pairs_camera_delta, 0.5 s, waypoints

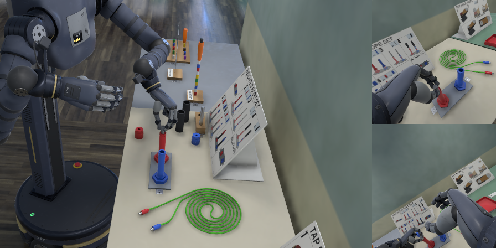R -207 -98 1091, 50 -8 86, 82 35 -45, 49, tips 15 15 124, 21 79 126, 4 79 125, -12 80 122, -27 82 110. L -85 10 1459, -15 96 25, -96 -20 19, 8, tips 14 -36 124, 24 -59 125, 7 -60 125, -10 -43 56, -22 -41 51. Base. Camera 1024, 9 -81 -58

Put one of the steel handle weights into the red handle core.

R: position x=+0 y=+0 z=+0 grip=+1 thumb thumb_x=+0 thumb_y=+0 thumb_z=+0 index index_x=+0 index_y=+0 index_z=+0 middle middle_x=+0 middle_y=+0 middle_z=+0 ring ring_x=+0 ring_y=+0 ring_z=+0 | L: position x=+0 y=+5 z=+3 grip=+9 thumb thumb_x=+0 thumb_y=+5 thumb_z=+0 index index_x=+0 index_y=-5 index_z=+0 middle middle_x=+0 middle_y=-5 middle_z=+0 ring ring_x=+0 ring_y=+1 ring_z=+0 little little_x=+0 little_y=+0 little_z=+0 | base forward=+0 left=+0 turn_left=+0.0
